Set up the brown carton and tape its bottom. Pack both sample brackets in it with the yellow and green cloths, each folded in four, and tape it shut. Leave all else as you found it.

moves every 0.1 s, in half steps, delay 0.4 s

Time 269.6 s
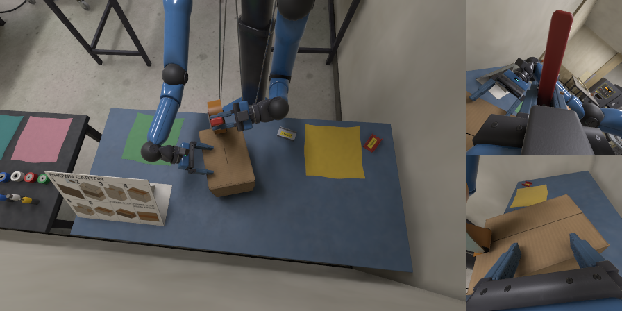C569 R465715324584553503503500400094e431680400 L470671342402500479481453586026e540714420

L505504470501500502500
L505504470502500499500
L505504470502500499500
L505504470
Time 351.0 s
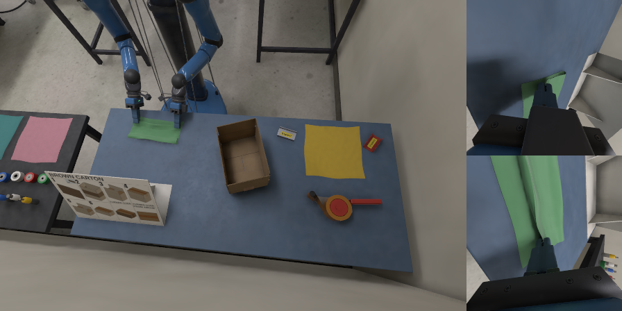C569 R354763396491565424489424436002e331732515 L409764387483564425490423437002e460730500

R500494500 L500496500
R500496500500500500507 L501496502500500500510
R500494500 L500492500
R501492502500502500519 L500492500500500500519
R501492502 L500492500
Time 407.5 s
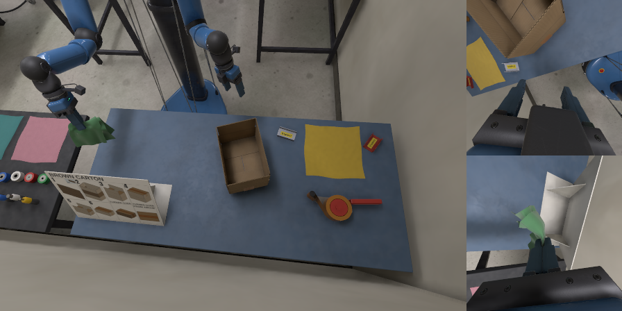C569 R344686349513589456526454415005e338671446 L489704397521596483426527561070e447685471

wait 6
R500492500
R500484500
R500476500
R500472500
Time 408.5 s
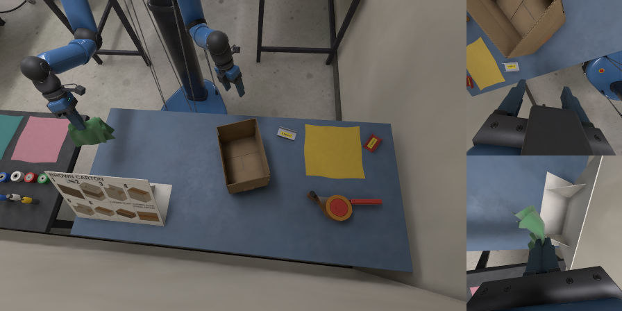C569 R344686349513589456527454415005e338671446 L489705397521596483426527561070e447685471

R500476500
R500484500
hold
R501496502
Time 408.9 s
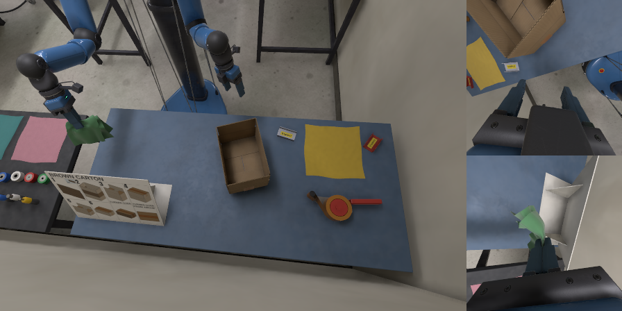C569 R343682349513589456527454415005e338670444 L489704397521596483426527561070e447685471

hold
hold
hold
hold
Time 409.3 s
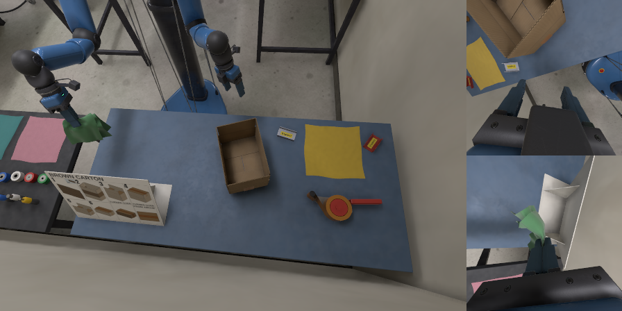C569 R344680349513589456527454415005e338669443 L489705397521596483426527561070e447685471

B500502500
B500506500
R500500500 B500510499
B500515498
B500520498
B500524498
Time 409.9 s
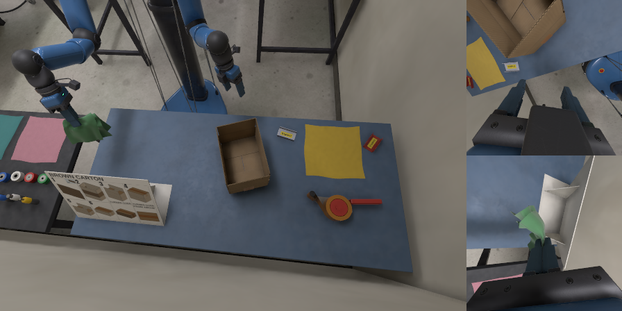C569 R344679349513589456527454415005e338669443 L490704397521596483426528561070e447685471

B500528498
B499532498
B499535497
B500539496
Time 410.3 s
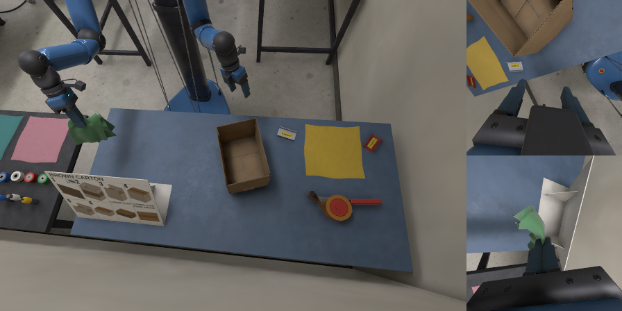C569 R350680348513589456526454415005e344669442 L496704395521596483426528561070e453685470

B500543496
B500546496
B500548496
B500550496
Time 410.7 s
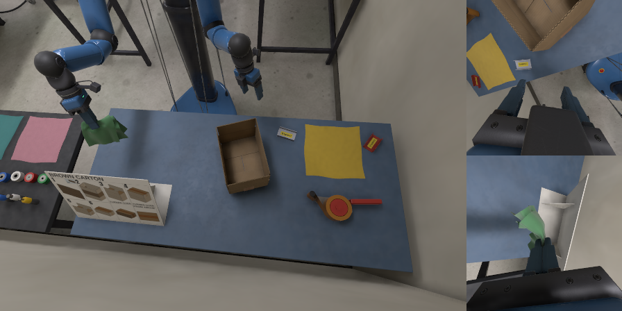C569 R364680346512589456525454415005e357669440 L510704392521596482427528562070e467685467

B500553496
B500555496
B499556495
B499557495
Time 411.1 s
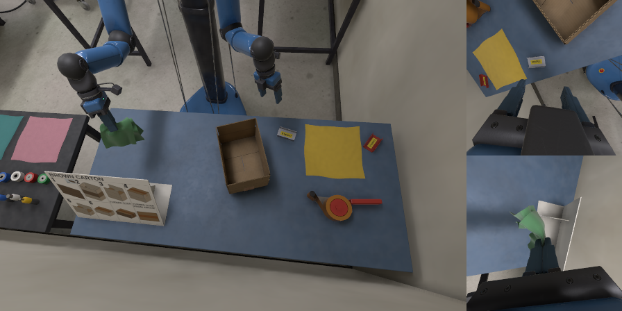C569 R382680343512589456524454414005e376669437 L530704387521596482427528563070e486685463

B500559495
B500559495
B500559495
B500559495
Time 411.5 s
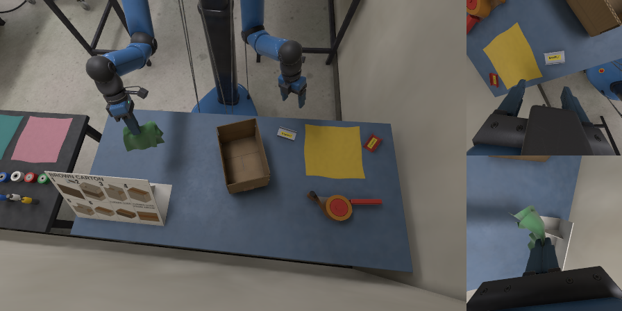C569 R402680339511589456523454414005e400669433 L549704381521596482428528564070e510685458

B500558495
B499557495
B499555496
B500554496
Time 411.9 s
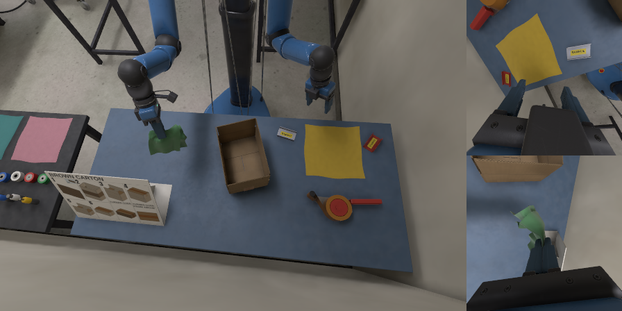C569 R429680334510589456522454414005e425669429 L577705374520596482429527565070e535685451

B500552496
B500550495
B500547496
B500544496
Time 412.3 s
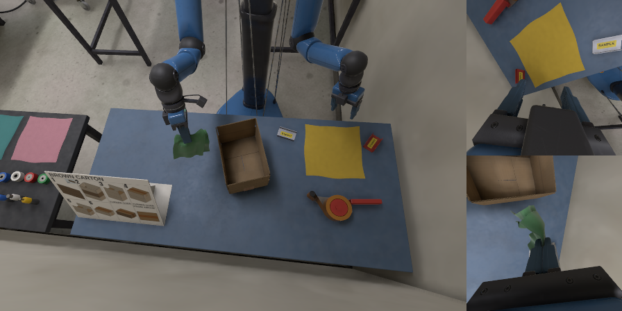C569 R451680329510589456521455413005e449669424 L600705367520596481430527566070e560685445

B499541497
B499538497
B500534497
B500530497
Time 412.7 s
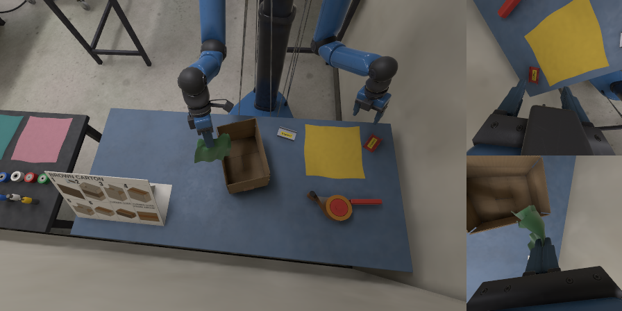C569 R471680325509589455519455413005e470669419 L620705360520596481431527567070e581685439

B500526498
B500522498
B500518498
B500513499
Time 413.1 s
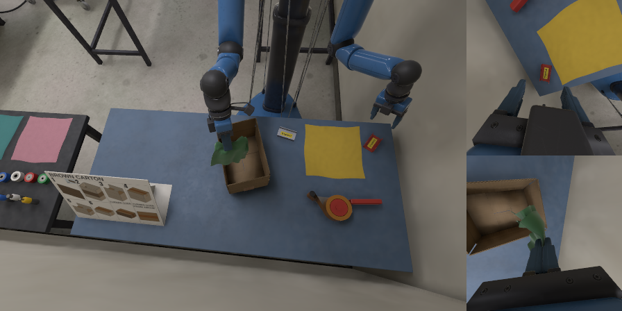C569 R485679322508589455519454413005e486669416 L635705355519596481432527568070e598685434

B500508500
B500504500
hold
hold
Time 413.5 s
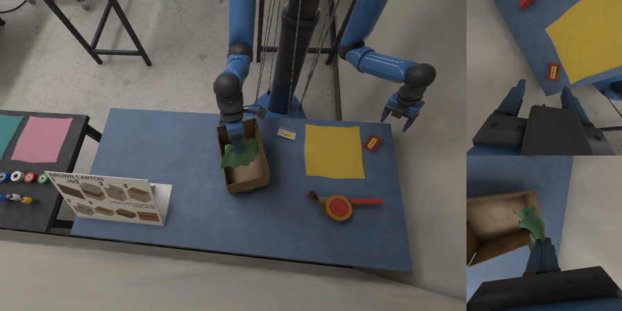C569 R493680319508589455518455413005e496669413 L643705352519596481432527568070e607685431

hold
hold
hold
hold
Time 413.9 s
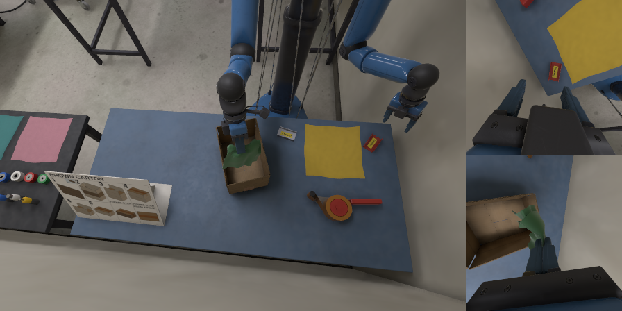C569 R495680319508589455518455413005e498669413 L645705352519596481432527568070e610685430

hold
hold
hold
hold
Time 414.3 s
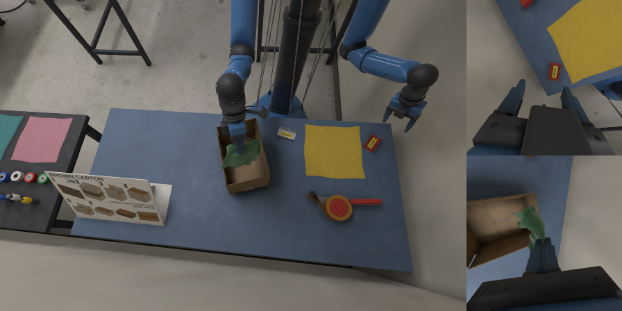C569 R495680319508589455518454413005e498669413 L644705352520596481432527568070e609685430

hold
hold
hold
hold
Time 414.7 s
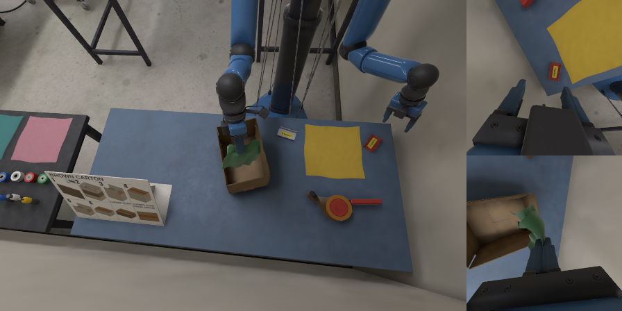C569 R495680319508589455518454413005e498669413 L644704352520596481432527568070e609685430

R503506501
R504514500503500501500
R509528500507500501500
R513538498507500501500
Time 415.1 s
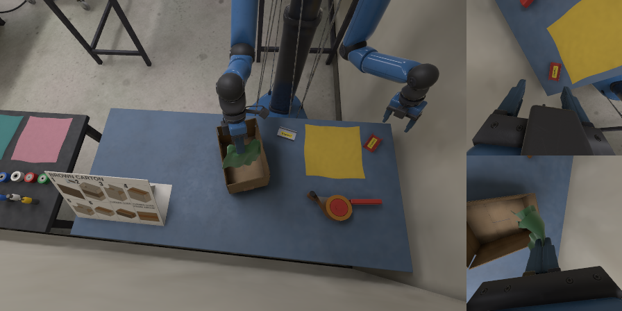C569 R495680319508589455518455413005e498669413 L644705352520596481432527568070e609685430

R514548497507502501500
R513556498510502502500
R508564498510500502500
R505566497510500502500
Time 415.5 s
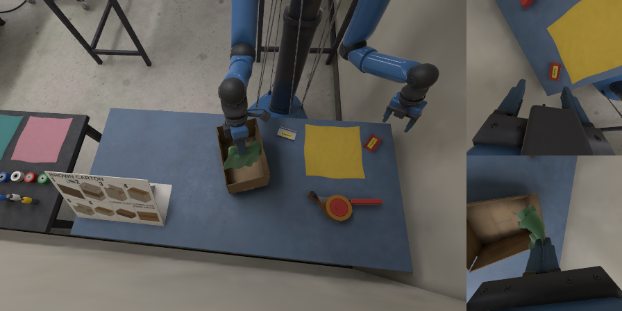C569 R496684319508591458518458411005e499670413 L644704352520596481432527568070e609685430

R503566496510500502500
R503564496510500502500
R501564497508500503500
R499560498507500501500
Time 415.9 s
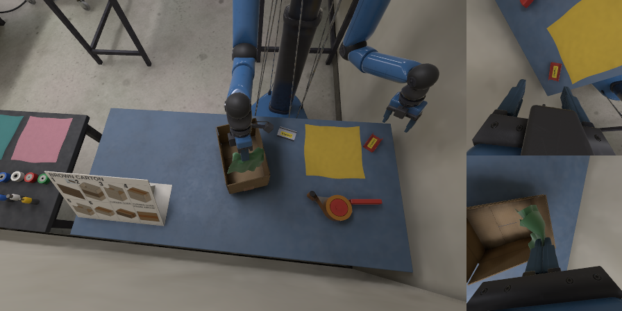C569 R498698318507593465518464408005e500670414 L644705352520596481432527568070e609685430

R499556498507500501500
R499552498507500501500
R500552500506500499500
R500550500504500500500
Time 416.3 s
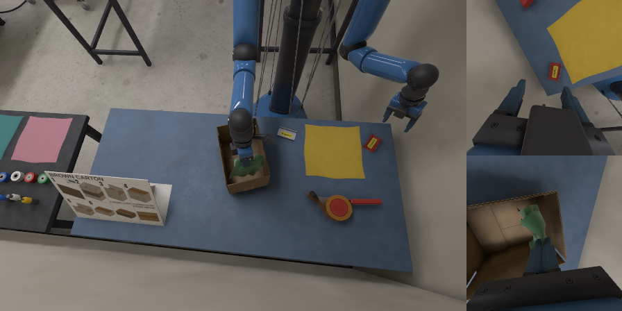C569 R499713317506596472518472406005e501670413 L644705352520596481432527568070e609685430

R499542498503500501500
R499534498503500501500
R500526500504500500500
R500516500
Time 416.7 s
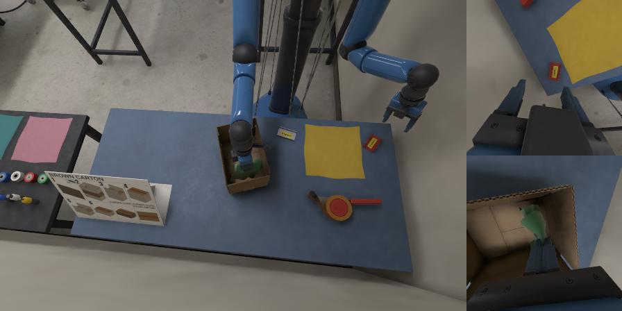C569 R499725317506597477518477405005e501668410 L644705352520596481432527568070e609685430

R500506500
hold
hold
hold
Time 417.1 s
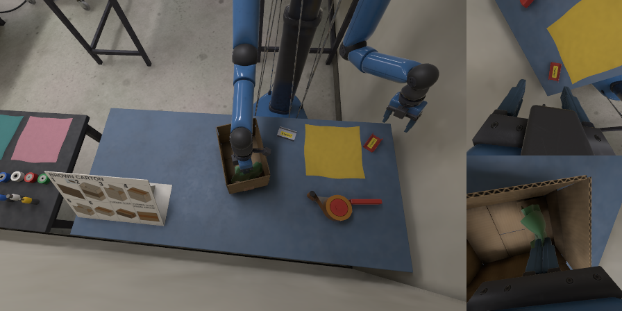C569 R499732317506598480519480404005e501666408 L644705352520596481432527568070e609685430

hold
hold
hold
hold
hold
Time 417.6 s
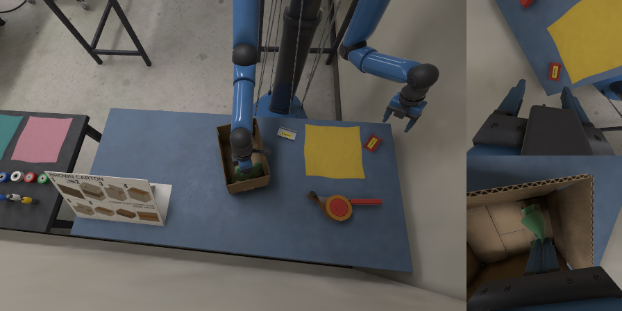C569 R499733317506598480519479404005e501666408 L644704352520596481432527568070e609685430

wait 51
R498504501
R496508502501500497500
R496514504503498496500
R493520508503498496500
R493526513504500496500
R493530517505500493500
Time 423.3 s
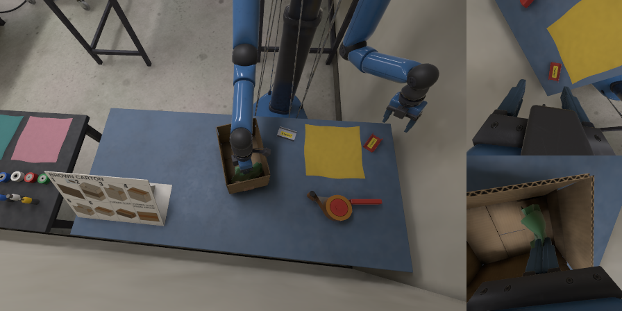C569 R498733317506598480519479404005e501666408 L644705352520596481432527568070e609685430

R492528520505498493500
R492530524506498495500
R491530527507498496500
R491530527507500496500
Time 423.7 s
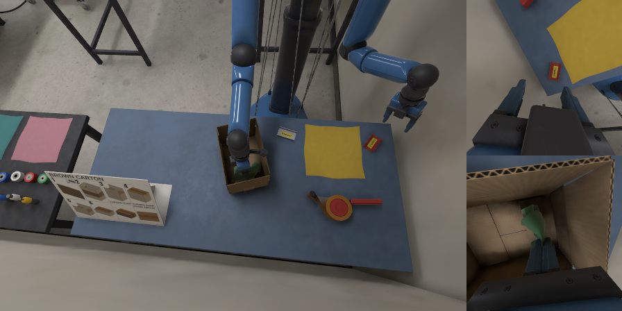C569 R497738318509598483519481404005e499665407 L644705352520596481432527568070e609685430

R493528526505500497500
R492528529506500499500
R492528529506500499500
R492526529506500499500
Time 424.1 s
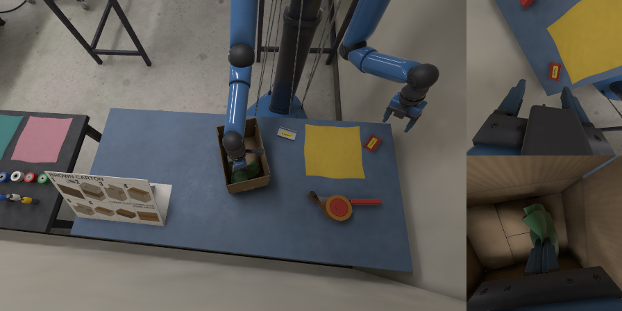C569 R495744323514598487519485403005e497666408 L644704352520596481432527568070e609685430

R492526529504500500500
R492526529505500502500
R494524528505500502500
R496522527505500502500
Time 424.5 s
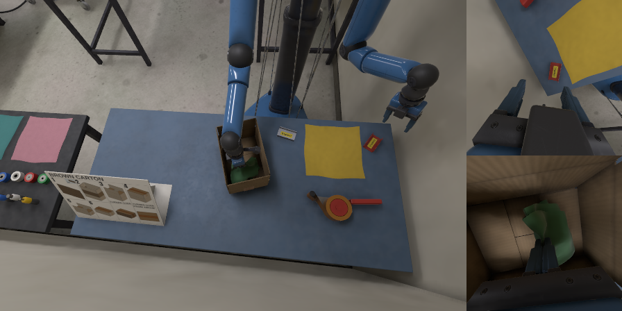C569 R494751330515599492519489402005e496667409 L644705352520596481432527568070e609685430

R495520525507500501500
R494516523507500501500
R495512521505500502500
R496510518
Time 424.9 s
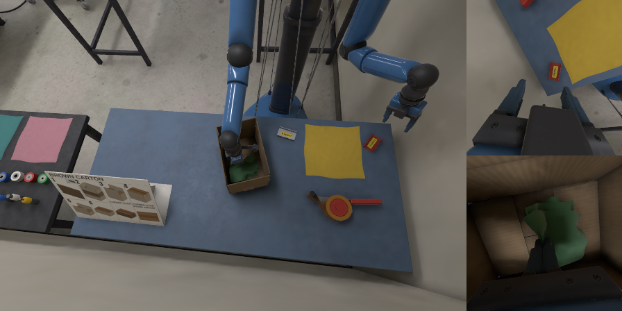C569 R492757336515599496519493402005e496668411 L644704352520596481432527568070e609685430

R497506513503500501500
R497504508
R499502503
hold
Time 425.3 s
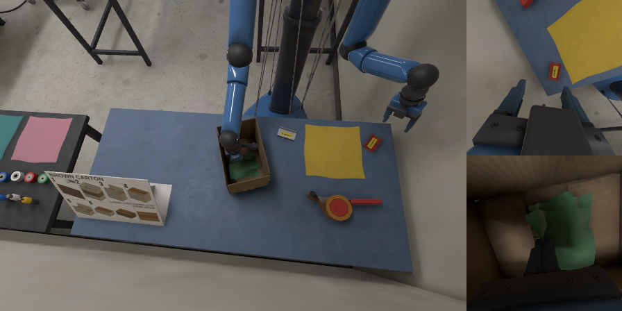C569 R491761341514599501519498402005e496669412 L644705352520596481432527568070e609685430

hold
R500500500502500499504
R501500502502500499516
R499498503
